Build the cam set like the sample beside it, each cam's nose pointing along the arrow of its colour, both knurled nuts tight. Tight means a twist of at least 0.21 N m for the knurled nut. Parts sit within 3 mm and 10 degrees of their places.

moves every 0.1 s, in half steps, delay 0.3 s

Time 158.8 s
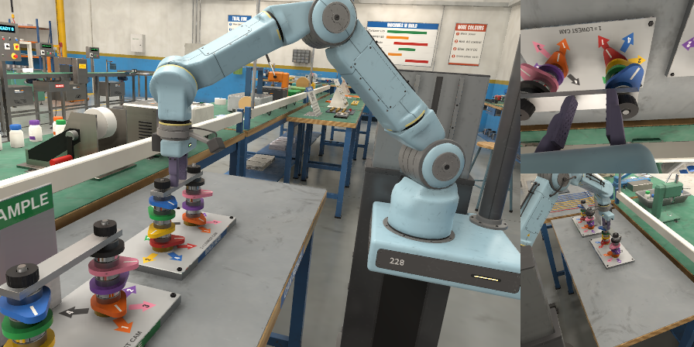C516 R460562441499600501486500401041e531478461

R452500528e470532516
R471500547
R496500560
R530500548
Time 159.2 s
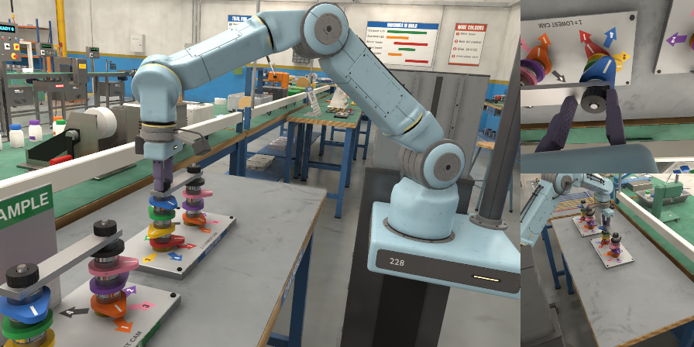C516 R453562435499600500486500401041e526485457

R548498521
R553498493
R546498476
R524500461
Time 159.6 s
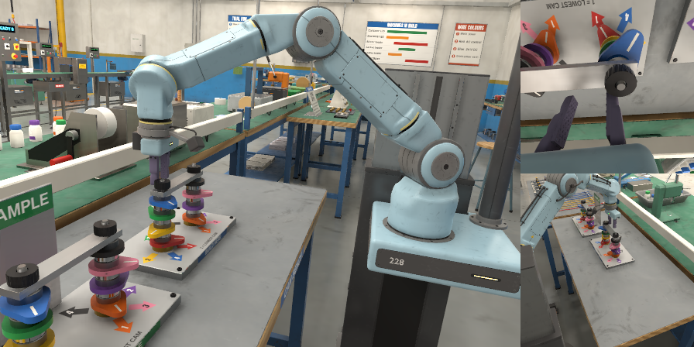C516 R451562445498600501485500401041e525484463

R499498447
R471498458
R455500478
R464500497
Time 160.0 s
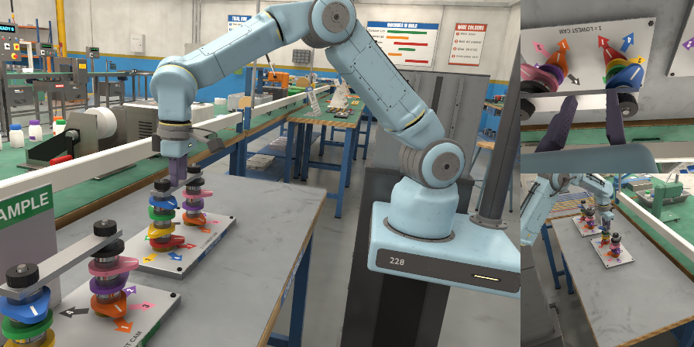C516 R460562441499600501486500401041e531478461

R486500502
hold
hold
R480500515500512500500
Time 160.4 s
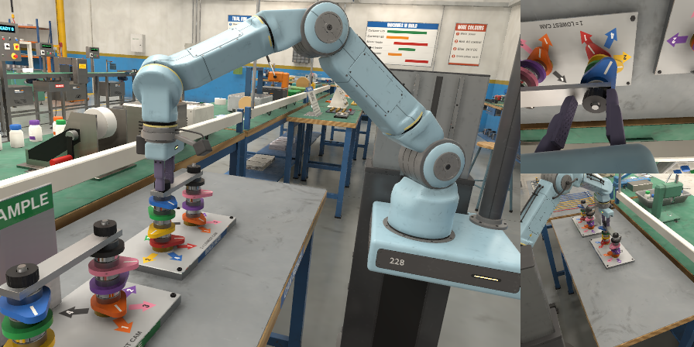C516 R454562435499600500486500401041e527483458

R464500529500522500500
R475500553502526500500
R505500565502528500500
R542500546502528498500
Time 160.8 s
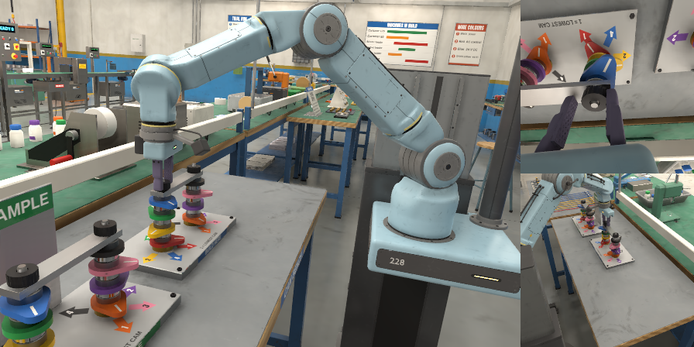C516 R453562435499600500483500401041e526484457

R553500509500528500500
R552500477500526498500
R540500459500526498500
R509500449500526500500e504502474
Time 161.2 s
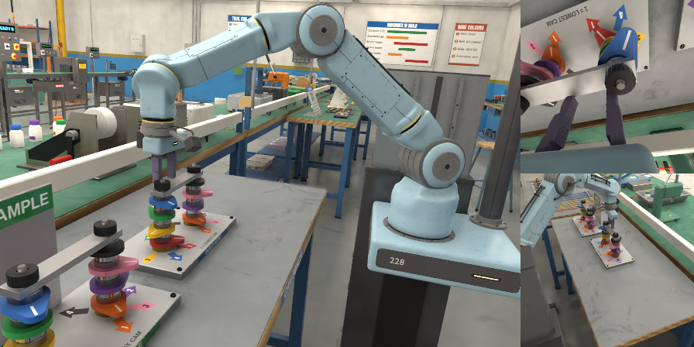C516 R452562445498600501463500407041e527483461

R478500442500526500500
R448502469500526502500
R445504501500518502500
R470502512500476500500
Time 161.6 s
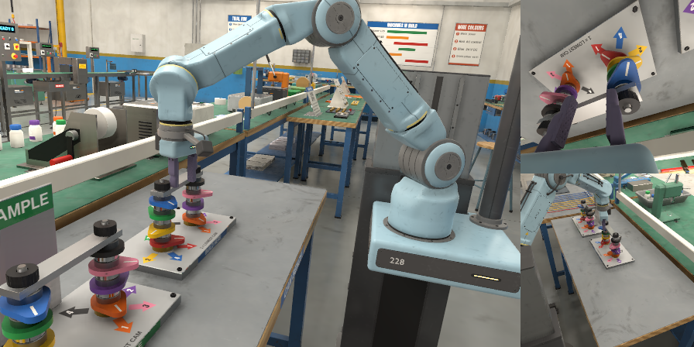C516 R461562439499600501445501416041e532478457

R495502505500436500479
R506500499500448502500
hold
R500500502500498500500
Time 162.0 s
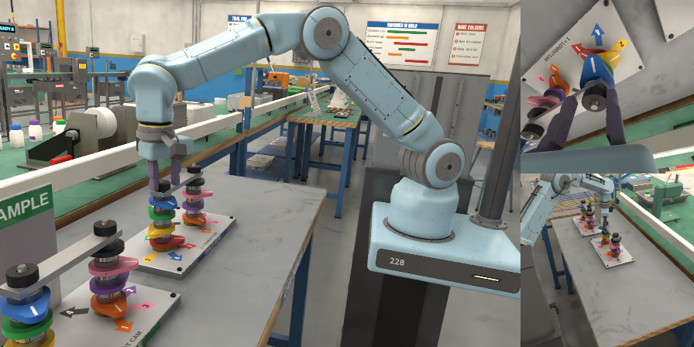C516 R452562436499600501442500419041e526485454

hold
hold
R500500500
hold
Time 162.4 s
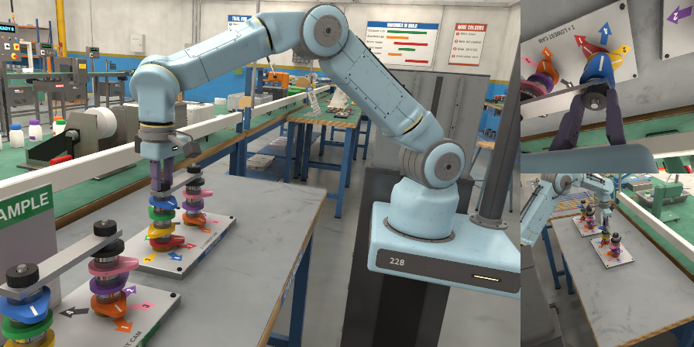C516 R453562435499600501462500407029e527484456

hold
R498500502500522500500
R495500503500544500500
R493500505500564500500
R493500507500578500500
R493500509500584500500
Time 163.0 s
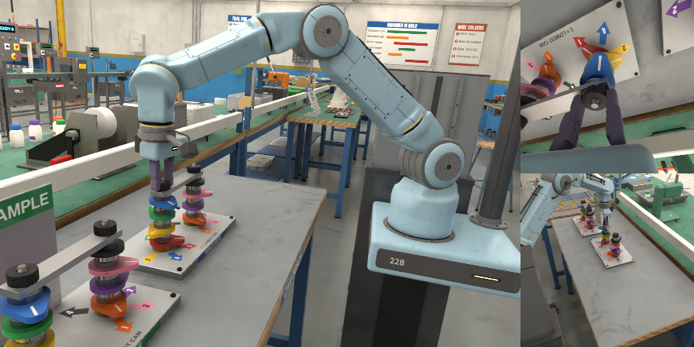C516 R452562436499600501452500412029e527484455

R495500509500584500500
R494500511500582500500e499506490
R496500512500584500500e499504492
R498500512500584500500
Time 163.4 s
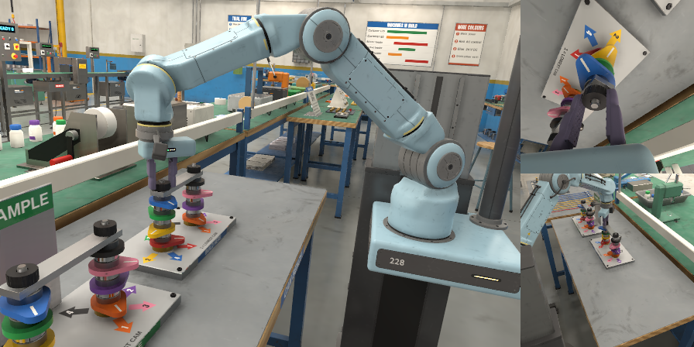C516 R451562437499600501411499454029e527486451

R500500512500584500500
R502500512500584500500
R503500510500584500500
R505500511500584500500
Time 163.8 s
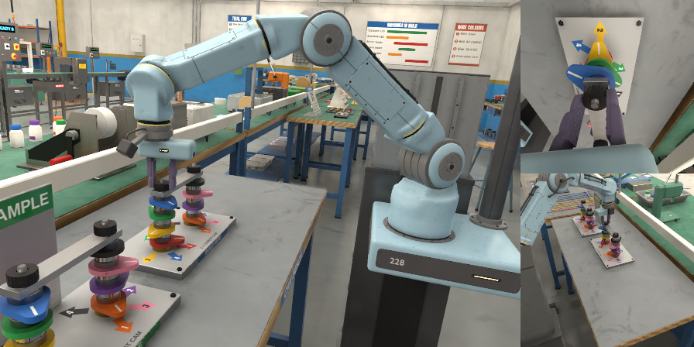C516 R451562440499600501401499515029e527486448

R507500511500584500500
R507500509500586498500
R509500507500586498500
R509500505500584500500
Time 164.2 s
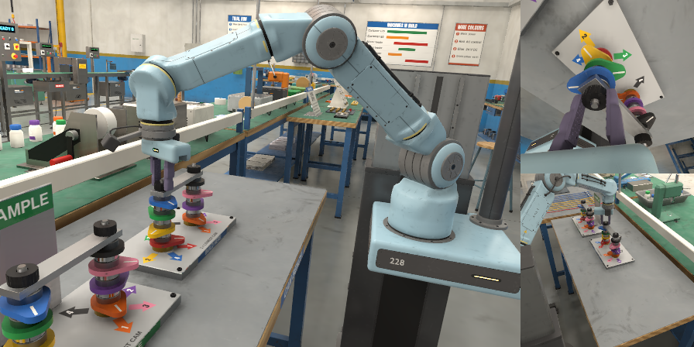C516 R452563442499600501429499570029e529487444

R509500505500582500500
R508500503500564500500e506502485
R504500503500544500500e505500493
R502498502500524500500
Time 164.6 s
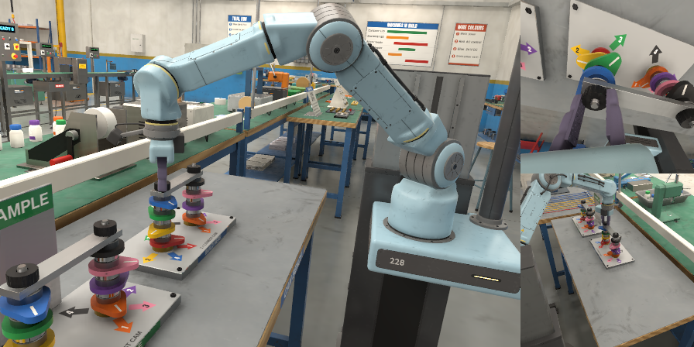C516 R454563443500600500485500599029e530487438

hold
hold
R500498502500504500513
hold
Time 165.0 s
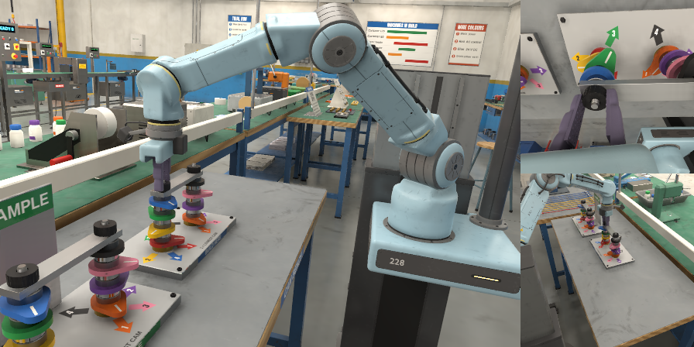C516 R455563443500600500511500599029e532488436

hold
hold
R500498500
R500480500
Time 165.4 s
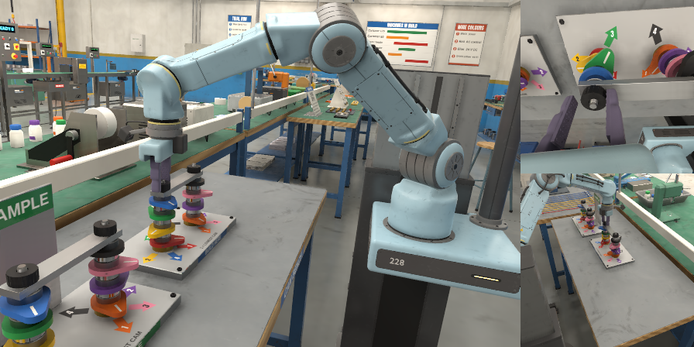C516 R455562443500600500513500599042e532488436

R500456500
R500430500
R500412500
R500410502
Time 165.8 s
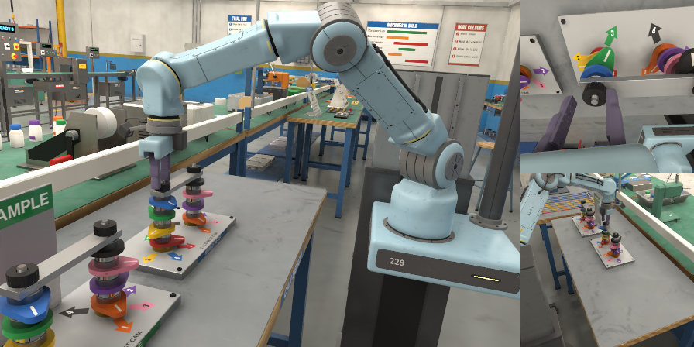C516 R455559443500600500513500599042e532487436

R500418502
R500438500
R500460500
R500482500
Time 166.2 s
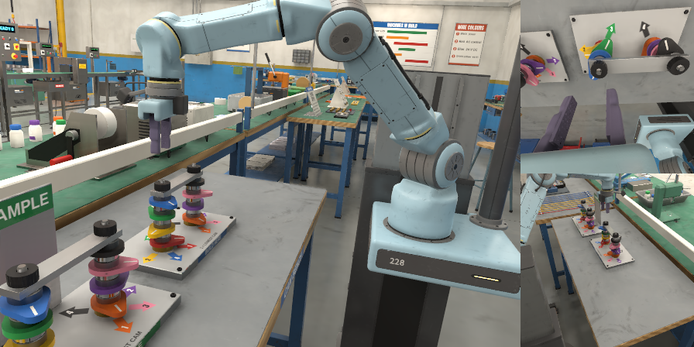C516 R455541443500600500513500599042e535482438

hold
hold
hold
hold
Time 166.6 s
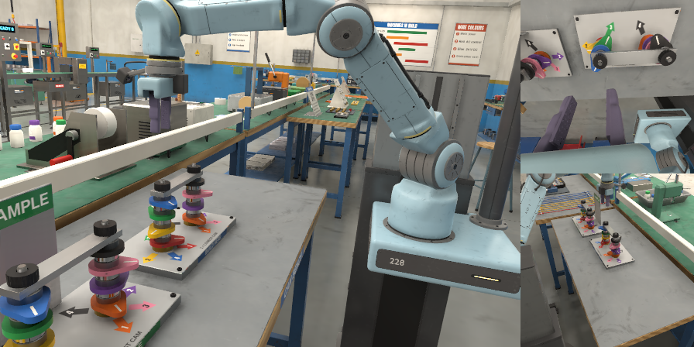C516 R455533443500600500513500599042e536481440

hold
hold
hold
hold
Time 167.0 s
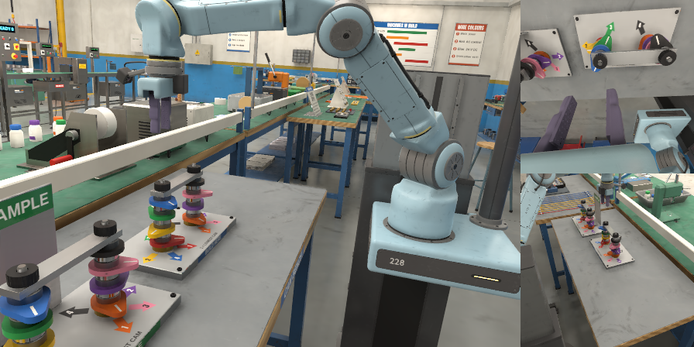C516 R455534443500600500513500599042e536481440

hold
hold
hold
hold
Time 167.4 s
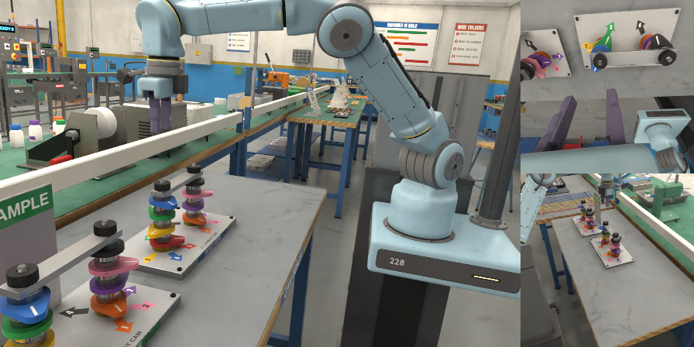C516 R455534443500600500513500599042e536481440

done
